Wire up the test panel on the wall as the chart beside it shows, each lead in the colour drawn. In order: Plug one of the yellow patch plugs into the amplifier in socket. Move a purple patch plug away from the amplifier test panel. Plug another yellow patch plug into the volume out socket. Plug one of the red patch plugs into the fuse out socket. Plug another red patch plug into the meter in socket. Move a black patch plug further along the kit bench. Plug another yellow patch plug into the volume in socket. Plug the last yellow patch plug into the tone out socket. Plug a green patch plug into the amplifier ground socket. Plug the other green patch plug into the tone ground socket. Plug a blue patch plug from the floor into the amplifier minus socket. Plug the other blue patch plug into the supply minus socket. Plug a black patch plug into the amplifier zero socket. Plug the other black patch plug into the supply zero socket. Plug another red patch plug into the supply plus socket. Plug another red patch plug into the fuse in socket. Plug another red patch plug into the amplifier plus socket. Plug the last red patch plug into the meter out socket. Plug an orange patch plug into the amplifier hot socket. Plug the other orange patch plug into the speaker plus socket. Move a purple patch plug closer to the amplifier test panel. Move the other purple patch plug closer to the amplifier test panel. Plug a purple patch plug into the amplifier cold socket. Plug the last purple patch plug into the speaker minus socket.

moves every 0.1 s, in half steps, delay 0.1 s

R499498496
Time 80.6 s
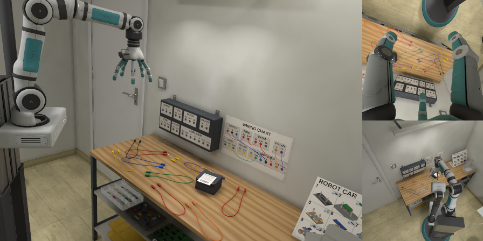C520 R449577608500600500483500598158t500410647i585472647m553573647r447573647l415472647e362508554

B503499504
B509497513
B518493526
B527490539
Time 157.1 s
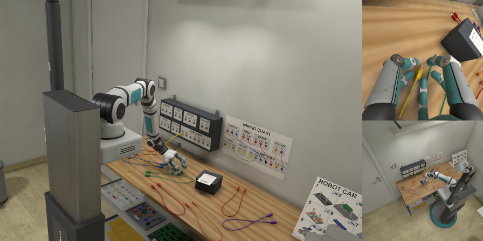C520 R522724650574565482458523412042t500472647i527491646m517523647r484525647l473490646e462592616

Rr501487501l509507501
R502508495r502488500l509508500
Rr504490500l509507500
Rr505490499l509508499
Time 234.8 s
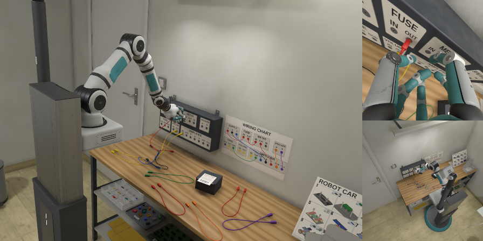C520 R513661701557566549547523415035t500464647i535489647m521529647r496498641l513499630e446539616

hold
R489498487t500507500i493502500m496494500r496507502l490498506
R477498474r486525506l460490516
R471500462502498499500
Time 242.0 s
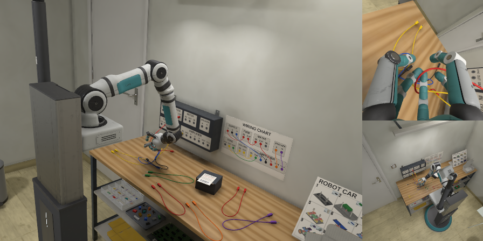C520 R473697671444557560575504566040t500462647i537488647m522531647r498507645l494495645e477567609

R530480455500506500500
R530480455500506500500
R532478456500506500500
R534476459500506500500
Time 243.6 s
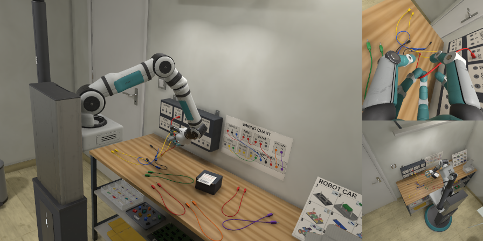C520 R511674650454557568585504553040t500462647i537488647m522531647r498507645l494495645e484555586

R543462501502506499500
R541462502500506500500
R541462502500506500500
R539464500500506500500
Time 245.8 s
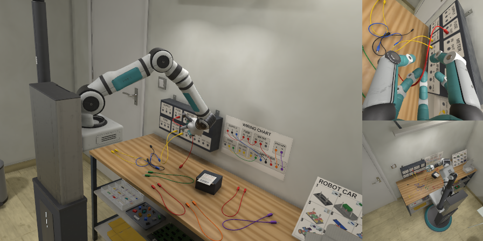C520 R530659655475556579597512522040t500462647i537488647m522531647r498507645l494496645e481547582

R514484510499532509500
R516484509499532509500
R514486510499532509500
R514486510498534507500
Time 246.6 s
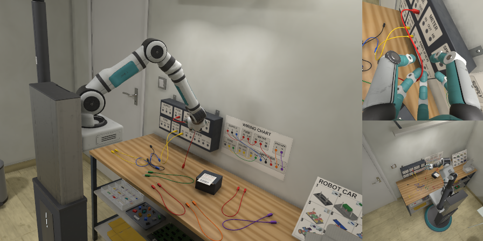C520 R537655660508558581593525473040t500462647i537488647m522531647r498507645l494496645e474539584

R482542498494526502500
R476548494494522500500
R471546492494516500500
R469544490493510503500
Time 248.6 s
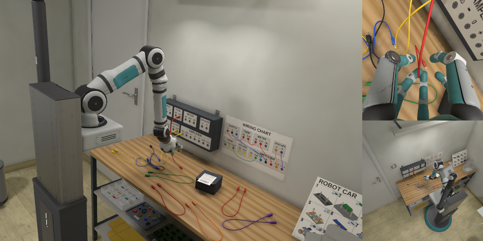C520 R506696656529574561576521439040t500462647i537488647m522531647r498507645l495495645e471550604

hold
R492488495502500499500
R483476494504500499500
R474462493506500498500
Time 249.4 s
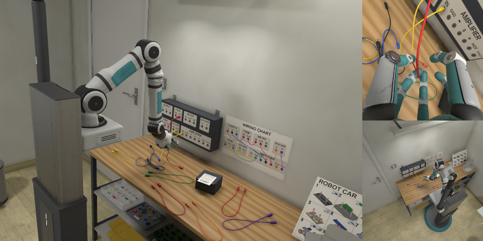C520 R498685654531569565576523439040t500462647i537488647m522531647r498507645l494495645e464540602

R454470502505504496500
R449476506506508498500
R446482510504510499500
R444488510504512499500
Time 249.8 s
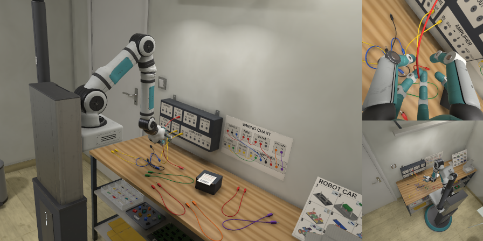C520 R487679655536566566574523437040t500462647i537488647m522531647r498507645l494496645e456536606

R445490512504512499500
R450500515502512499500
R458514518500510500500
R469530520498510501500
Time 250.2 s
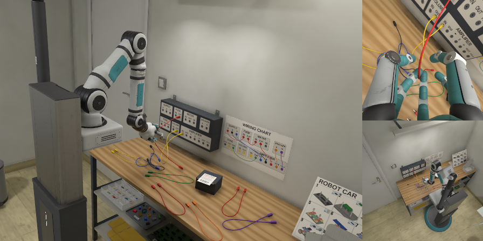C520 R476678658542564564568524431040t500462647i537488647m522531647r498507645l494496645e445537615

R479542523497510503500
R486546526495508504500
R493548526495508504500
R498548524495508504500
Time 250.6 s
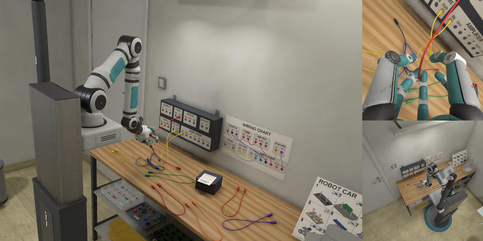C520 R471688664545567559563523425040t500462647i537488647m522531647r498507645l494496645e441545624

R504544522495506504500
R504532518497504503500
R502522510
R501510502
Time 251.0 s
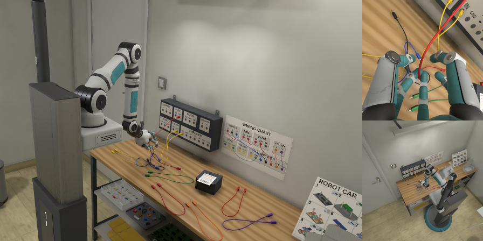C520 R472697669546570554559522422040t500462647i537488647m522531647r498507645l494495645e441552629

hold
hold
hold
R501498497500502500500
hold
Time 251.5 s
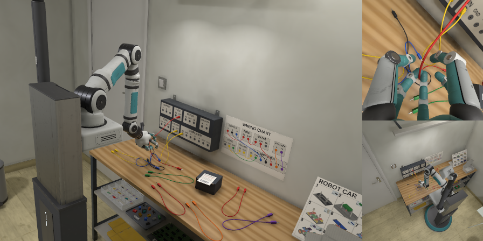C520 R472698669546570554559522422040t500462647i537488647m522531647r498507645l494495645e441552629

R501498497
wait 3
Rt500508500i492502500m496494500r491507501l489499501
hold
Rr492508501l489499501
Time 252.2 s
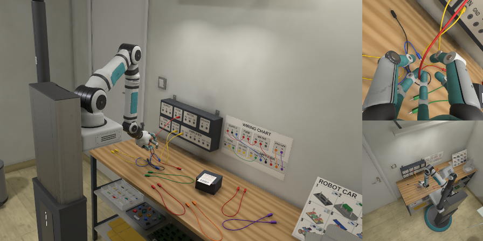C520 R472698669546570554558522422038t500466647i534489647m521529647r495509645l490495645e441552629

Ri497501500r493509500l489498500
Rr493510501l488497501
Rr493510501l488497501
hold
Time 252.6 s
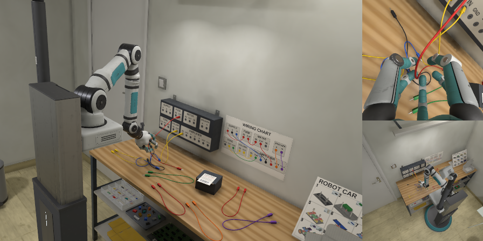C520 R472698669546570554558522422041t500470647i529490647m518525647r486519646l477493646e441552629

hold
hold
hold
R491484488
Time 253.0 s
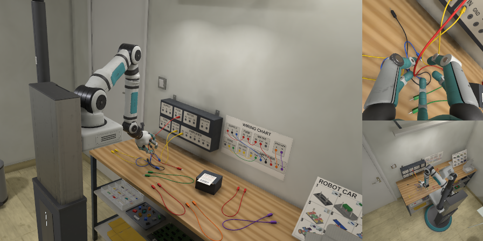C520 R472698669546570554558522422045t500470647i529490647m518525647r482525647l471491647e441552629

R483470477
R475458467
R471454464
R475462469
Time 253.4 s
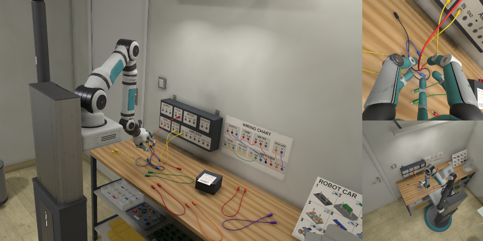C520 R467690663546570554558522422045t500470647i529490647m518525647r482525647l471491647e437544625

R483474477
R491486488
hold
hold
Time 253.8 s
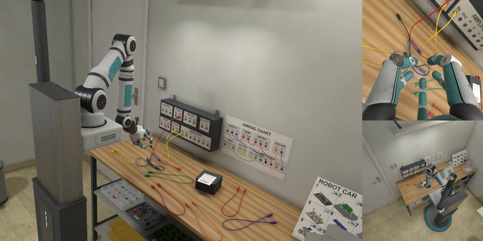C520 R465687660546570554558522422045t500470647i529490647m518525647r482525647l471491647e435541623

hold
hold
hold
hold
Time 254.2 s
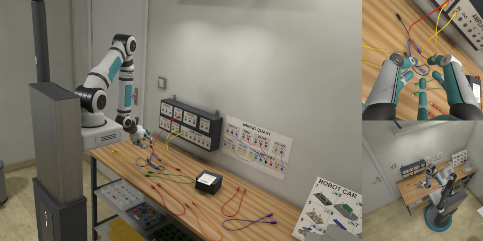C520 R465687660546570554558522422045t500470647i529490647m518525647r482525647l471491647e435541623

hold
hold
hold
hold
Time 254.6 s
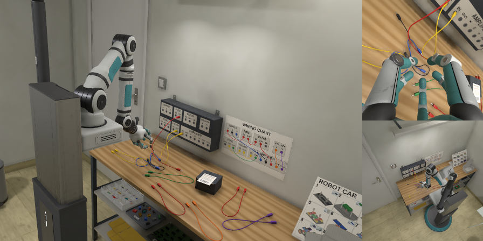C520 R465687660546570554558522422045t500470647i529490647m518525647r482525647l471491647e435541623

hold
hold
hold
R510498492500510500500
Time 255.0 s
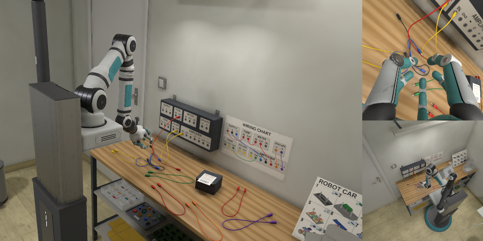C520 R465687660546570554558522422045t500470647i529490647m518525647r482525647l471491647e435541623

R521500488500522500500
R533504485502536499500
R542508480503546497500
R548514475502554495500
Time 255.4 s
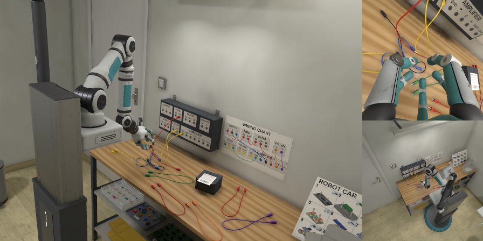C520 R472688657559569541537523410045t500470647i529490647m518525647r482525647l471491647e433543625

R552522474500558496500
R552530474500560496500
R552538474500562496500
R552546474500560496500
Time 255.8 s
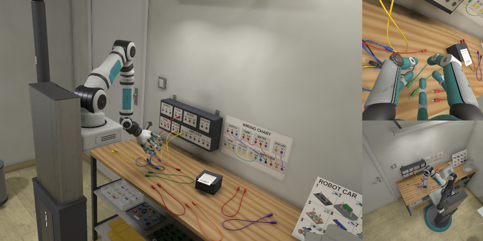C520 R484695651573567511494523403045t500470647i529490647m518525647r482525647l471491647e434552631

R552554474500560496500
R552560474500558496500
R547564476500554496500
R537562480499544498500
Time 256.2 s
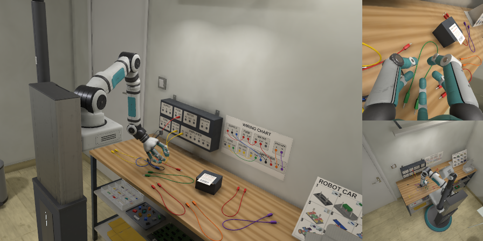C520 R496708645573565479454524415045t500470647i529490647m518525647r482525647l471491647e441568636

R528554483500534500500
R517538487500522500500
R508524493500512500500
R502512495
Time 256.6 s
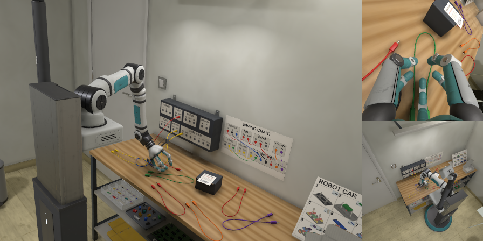C520 R500718643568565465439524425045t500470647i529490647m518525647r482525647l471491647e446579638

R500502496
hold
hold
R515500511
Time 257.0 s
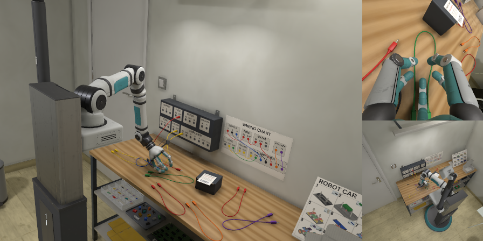C520 R500718642568565465438524425045t500470647i529490647m518525647r482525647l471491647e446580638

R531502525500498500500
R544506537500496500500
R551508545
R554506548502496499500
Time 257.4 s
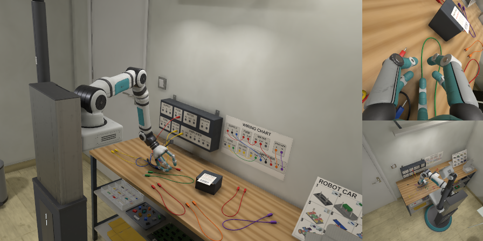C520 R509720651568564466440523424045t500470647i529490647m518525647r482525647l471491647e449585637

R550508543
R537512531
R522516518500498500500
R509516507
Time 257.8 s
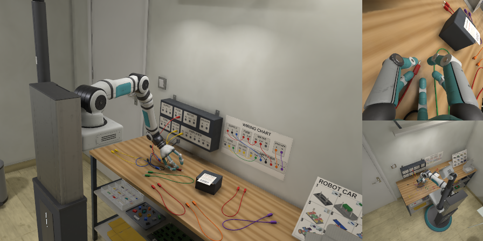C520 R517723659569565467441523423045t500470647i529490647m518525647r482525647l471491647e452592636

R503512501
R499506498502498499500r498500500l498499500
R500506496r495500501l494498502
Rr492500501l491498502
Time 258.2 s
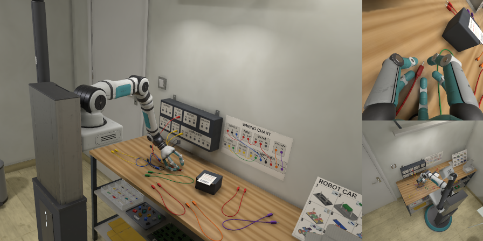C520 R518724659569565468442524422044t500470647i529490647m518525647r485524646l475491646e452594636

Rr489500502l488498503
Rr486501502l485498503
R507506497r484502503l483499503
R513506495
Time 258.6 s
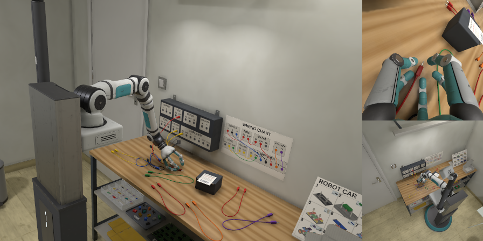C520 R518723659569565468442523422045t500470647i529490647m518525647r482524646l471491646e452593636

R513508495
Rr502502500l501498501
Rr504503500l503496502
Rr505505500l503494502
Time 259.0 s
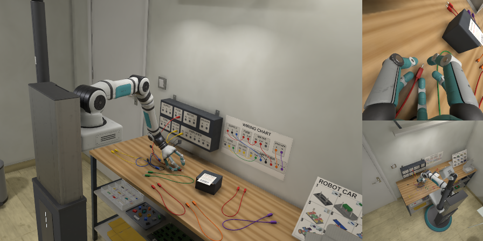C520 R519724659569565468442524422044t500470647i529490647m518525647r484524646l473490646e453594636

Rr501505501
Rt500494500i506498500m503504500r505492501l510504501
Rr503489501l509508501
Ri505499500
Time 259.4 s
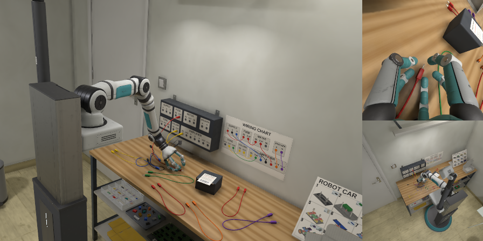C520 R520725659569565468442524422045t500465647i533489647m520528647r489520647l480491648e453594636

hold
Rr501495500l503504500
Rr501494500l504505499
Rr501493500l505506499
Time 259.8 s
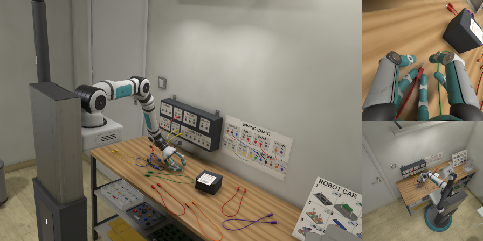C520 R520725659569565468442524422045t500464647i535489647m521529647r491517648l483493649e453595636

Rr501492499
hold
Rr501491499
hold
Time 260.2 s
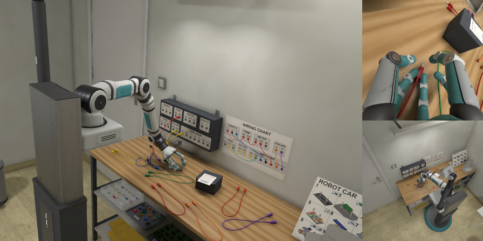C520 R520725659569564468442524422044t500464647i535489647m521529647r492515650l484493650e453595636

hold
hold
hold
Rr506486492l516508490
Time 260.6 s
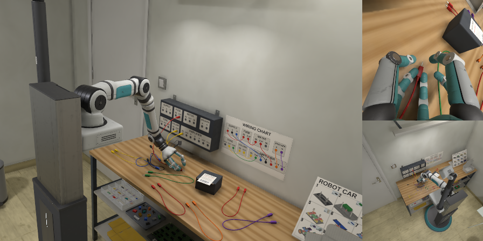C520 R520725659569564468442524422043t500464647i535489647m521529647r493515651l484492650e453595636

hold
hold
Rr498490497l506510496
Rr496490497l503511497
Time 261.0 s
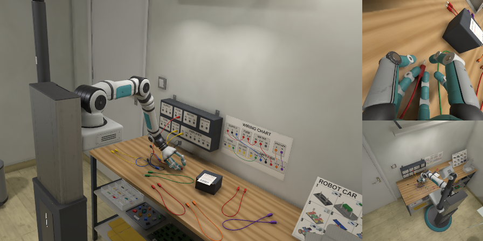C520 R520725659569565468442524422040t500464647i535489647m521529647r500512647l492490646e453595636

hold
hold
hold
hold
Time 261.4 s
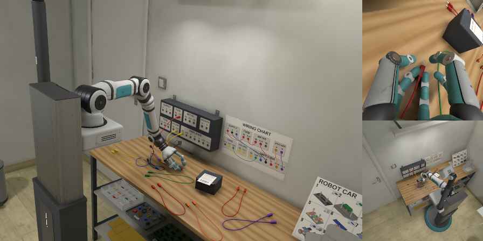C520 R520725659569565468442524422041t500464647i535489647m521529647r498513648l491491647e453595636

R496486495
R491474493
R483468483
R472470470
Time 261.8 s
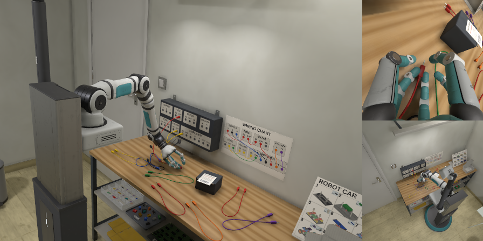C520 R518720657569565468442524422041t500464647i535489647m521529647r498513648l491491647e452589636

R458474458
R449478451
R450476453500496500500
R456468463500490500500
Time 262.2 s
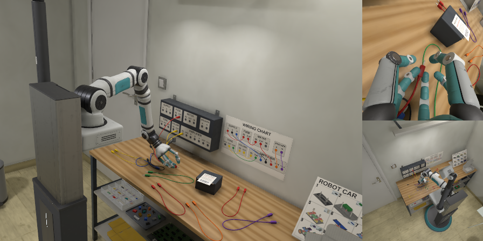C520 R507715647570565469443524421041t500464647i535489647m521529647r498513648l491491647e449578636

R466462479501486502500
R476458494501486502500
R487460505499486503500
R495468508499488503500
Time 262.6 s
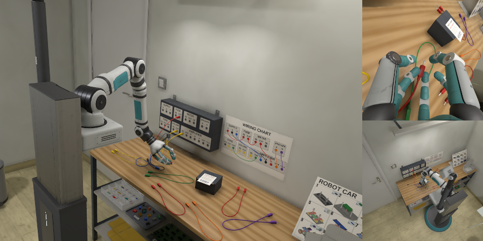C520 R502707646572565477452524415041t500464647i535489647m521529647r498513648l491491647e445568634

R500482504
hold
hold
hold
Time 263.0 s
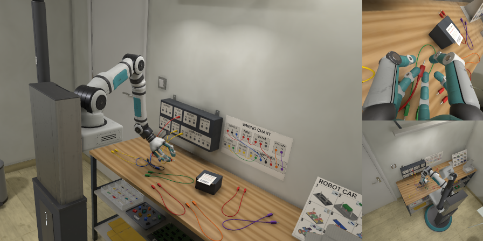C520 R502705647572566479454523414041t500464647i535489647m521529647r498513648l491491647e445565634

hold
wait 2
Rr502486492l512510491
Rr504483490l515511489
hold
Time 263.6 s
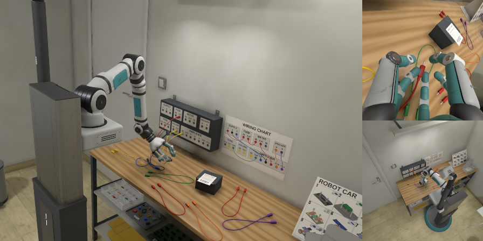C520 R502705647572566479454523414040t500464647i535489647m521529647r500512646l493491646e445565634

Rr499485494l510513492
Rr497486495l506514494
hold
hold
